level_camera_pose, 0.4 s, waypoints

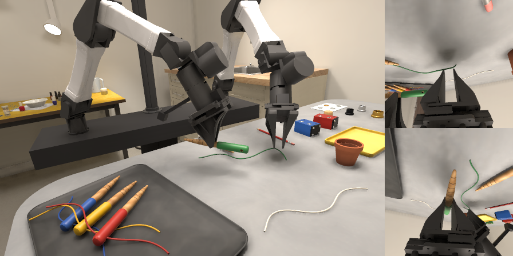R 34 236 527, 45 87 -22, 43 0 90, 15. L 224 267 557, -15 81 -57, 97 0 -26, 20. Camera 312, -2 34 94, 100 6 0
R508559382545587478543500590015 L556567389485581443597500474020

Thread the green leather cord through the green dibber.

R512560382550586492516501599010
